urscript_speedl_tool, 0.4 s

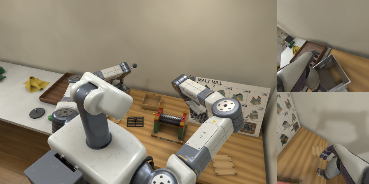R 280 814 775, 0 100 0, 83 0 -55, 35, tips 15 22 125, 24 72 125, 6 72 126, -10 41 66, -21 39 60. L -167 923 1215, 1 100 0, 65 0 -76, 96, tips 14 31 112, 21 -127 109, 4 -122 114, -12 -106 115, -28 -90 105. Base. Camera 1780, -2 63 78, 100 3 0

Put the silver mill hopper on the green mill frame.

speedl(in_tool([0.000, 0.000, 0.000, 0.00, 0.00, 0.00]), a=5) # right
rq_move(162) # right
set_thumb([0.000, 0.000, 0.000]) # right
set_index([0.000, 0.000, 0.000]) # right
set_middle([0.000, 0.000, 0.000]) # right
set_ring([0.000, 0.000, 0.000]) # right
set_little([0.000, 0.000, 0.000]) # right
speedl(in_tool([0.000, -0.001, 0.010, 0.00, 0.00, 0.00]), a=5) # left
rq_move(0) # left
set_thumb([0.000, -0.010, 0.010]) # left
set_index([0.000, 0.013, 0.011]) # left
set_middle([0.000, 0.004, 0.005]) # left
set_ring([-0.005, 0.002, 0.008]) # left
set_little([0.003, -0.001, 0.003]) # left
set_base([0.000, 0.000, 0.000])
